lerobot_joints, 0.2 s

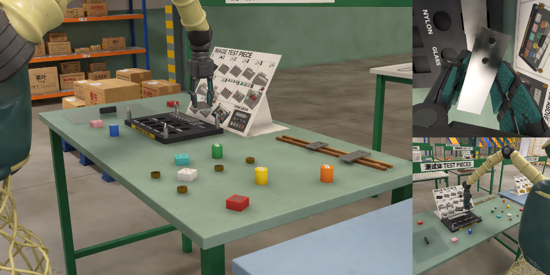R joints 128 -6 19 87 -16 -43 -32, 808 3 111, -1 0 -100, 87 -49 0, 40. Torso joints 680. Base. Camera -267 -1333 466, 61 75 -27, 77 -64 -3
{"j1.pos": 128.5, "j2.pos": -6.2, "j3.pos": 18.7, "j4.pos": 87.5, "j5.pos": -16.1, "j6.pos": -43.0, "j7.pos": -32.4, "grip.pos": 35, "t1.pos": 680.0, "forward.pos": 0.0, "left.pos": 0.0, "turn_left.pos": 0.0}

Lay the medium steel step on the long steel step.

{"j1.pos": 126.5, "j2.pos": -8.9, "j3.pos": 22.4, "j4.pos": 83.0, "j5.pos": -17.9, "j6.pos": -45.4, "j7.pos": -37.1, "grip.pos": 27, "t1.pos": 680.1, "forward.pos": 0.2, "left.pos": 0.0, "turn_left.pos": 0.0}
